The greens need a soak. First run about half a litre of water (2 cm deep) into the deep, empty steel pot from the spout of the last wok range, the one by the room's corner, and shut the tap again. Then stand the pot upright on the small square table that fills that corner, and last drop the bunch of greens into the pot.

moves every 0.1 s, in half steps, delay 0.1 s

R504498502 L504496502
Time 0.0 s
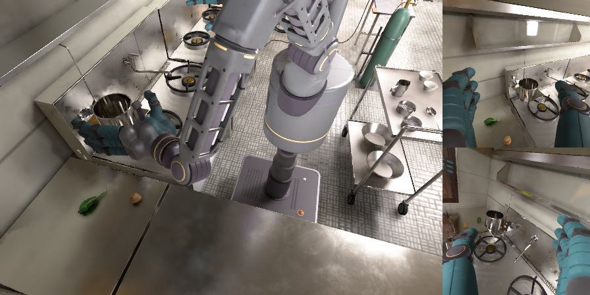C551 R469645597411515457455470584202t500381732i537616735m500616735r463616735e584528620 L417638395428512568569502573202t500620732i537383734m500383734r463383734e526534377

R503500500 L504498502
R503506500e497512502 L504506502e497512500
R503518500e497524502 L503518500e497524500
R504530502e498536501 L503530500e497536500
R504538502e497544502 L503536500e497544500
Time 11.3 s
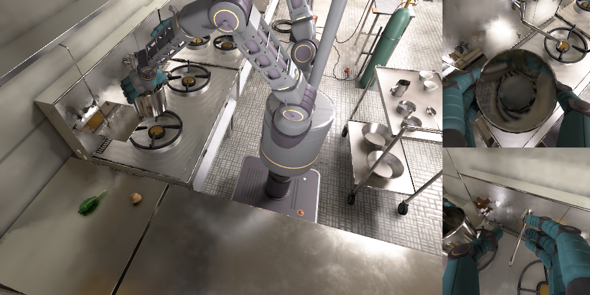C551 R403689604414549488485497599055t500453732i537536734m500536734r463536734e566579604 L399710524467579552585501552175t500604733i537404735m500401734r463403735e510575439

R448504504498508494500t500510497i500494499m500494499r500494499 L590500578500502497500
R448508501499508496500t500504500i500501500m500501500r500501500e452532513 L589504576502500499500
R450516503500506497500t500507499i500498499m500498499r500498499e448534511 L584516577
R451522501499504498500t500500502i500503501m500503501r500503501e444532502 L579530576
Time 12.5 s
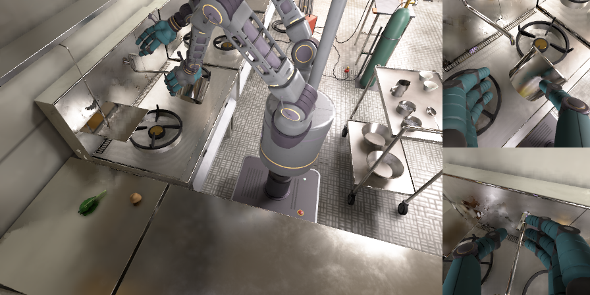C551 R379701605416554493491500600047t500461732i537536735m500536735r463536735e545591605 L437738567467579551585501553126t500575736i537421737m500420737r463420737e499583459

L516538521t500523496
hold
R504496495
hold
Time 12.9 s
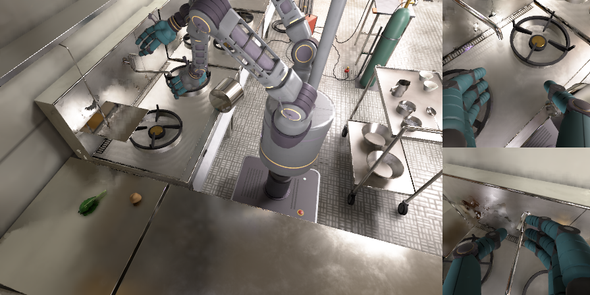C551 R379700605416554493491500600047t500461732i537536735m500536735r463536735e545591604 L440748574467579552585501553153t500591732i537410735m500410735r463410735e491591463

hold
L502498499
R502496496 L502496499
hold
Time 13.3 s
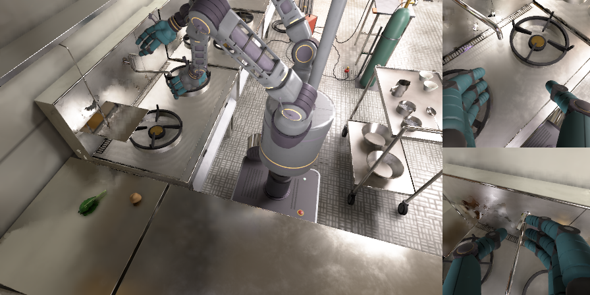C551 R379701605416554493492500600047t500461732i537536735m500536735r463536735e545591604 L440748574468579552585500553156t500594732i537409734m500409735r463409734e491591463

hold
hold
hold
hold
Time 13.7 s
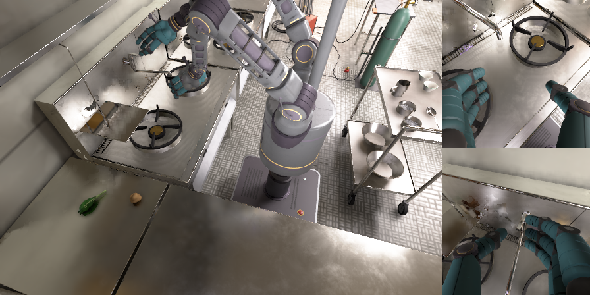C551 R379700604416554493492500600047t500461732i537536735m500536735r463536735e545591604 L440748574468579552585500553157t500594732i537409734m500409735r463409734e491591463

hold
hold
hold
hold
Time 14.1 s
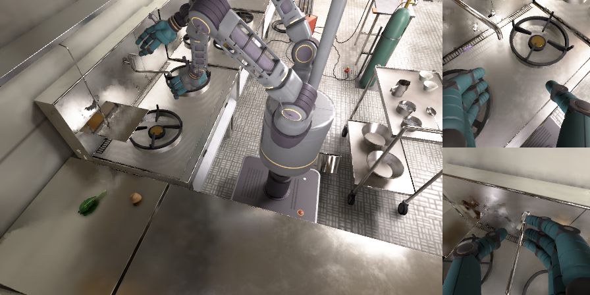C551 R379700604416554493492500600047t500461732i537536735m500536735r463536735e545591604 L440748574468579552585500553157t500594732i537409734m500409735r463409734e491591463

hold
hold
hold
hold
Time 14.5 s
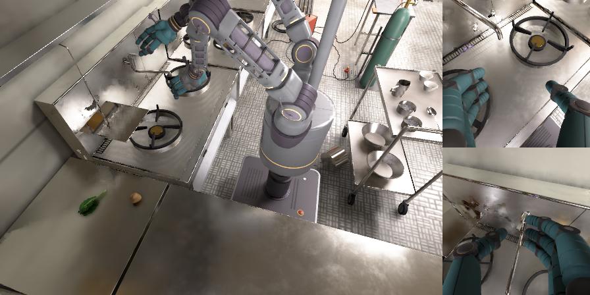C551 R379700604416554493492500600047t500461732i537536735m500536735r463536735e545591604 L440748574468579552585500553157t500594732i537409734m500409735r463409734e491591463

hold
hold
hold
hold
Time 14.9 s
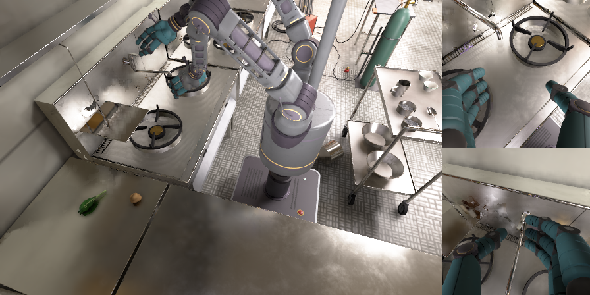C551 R379700604416554493492500600047t500461732i537536735m500536735r463536735e545591604 L440748574468579552585500553157t500594732i537409734m500409735r463409734e491591463

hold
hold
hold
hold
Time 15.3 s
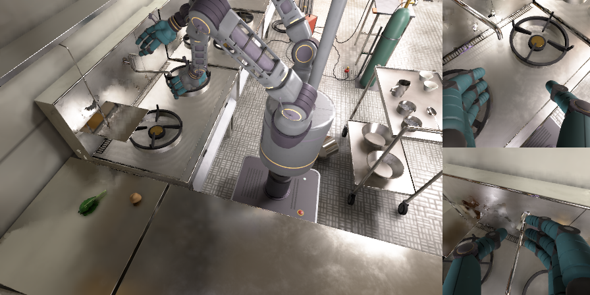C551 R379700604416554493492500600047t500461732i537536735m500536735r463536735e545591604 L440748574468579552585500553157t500594732i537409734m500409735r463409734e491591463

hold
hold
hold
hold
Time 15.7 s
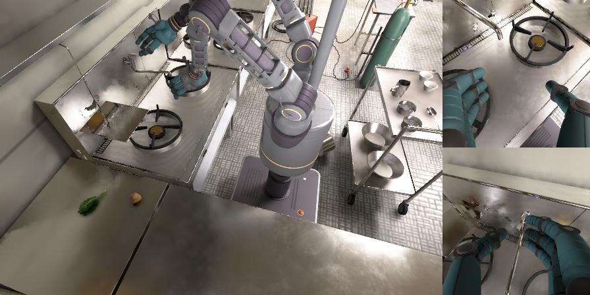C551 R379700604416554493492500600047t500461732i537536735m500536735r463536735e545591604 L440748574468579552585500553157t500594732i537409734m500409735r463409734e491591463

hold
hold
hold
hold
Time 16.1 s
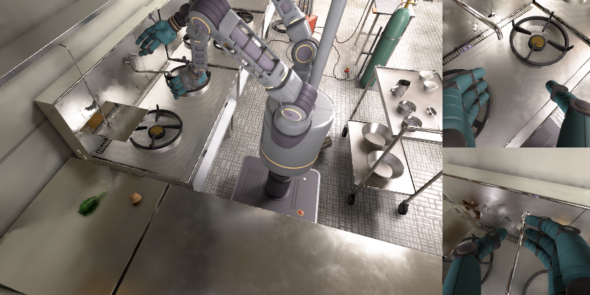C551 R379700604416554493492500600047t500461732i537536735m500536735r463536735e545591604 L440748574468579552585500553157t500594732i537409734m500409735r463409734e491591463

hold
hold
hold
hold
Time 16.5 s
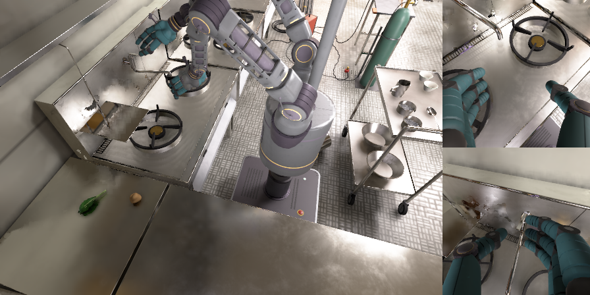C551 R379700604416554493492500600047t500461732i537536735m500536735r463536735e545591604 L440748574468579552585500553157t500594732i537409734m500409735r463409734e491591463

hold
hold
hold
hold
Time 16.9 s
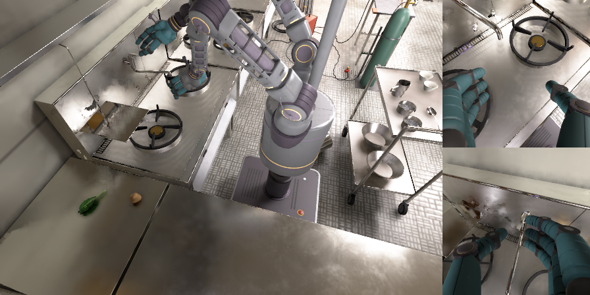C551 R379700604416554493492500600047t500461732i537536735m500536735r463536735e545591604 L440748574468579552585500553157t500594732i537409734m500409735r463409734e491591463

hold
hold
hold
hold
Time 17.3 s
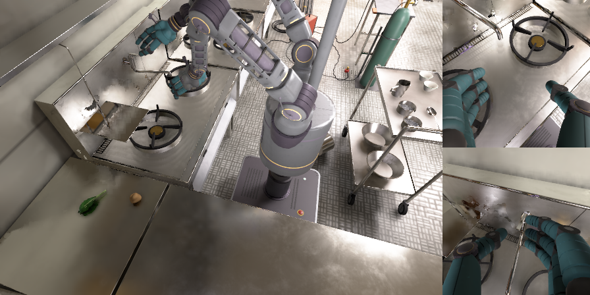C551 R379700604416554493492500600047t500461732i537536735m500536735r463536735e545591604 L440748574468579552585500553157t500594732i537409734m500409735r463409734e491591463

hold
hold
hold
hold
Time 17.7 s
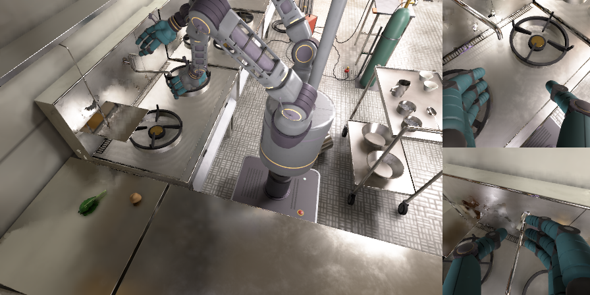C551 R379700604416554493492500600047t500461732i537536735m500536735r463536735e545591604 L440748574468579552585500553157t500594732i537409734m500409735r463409734e491591463

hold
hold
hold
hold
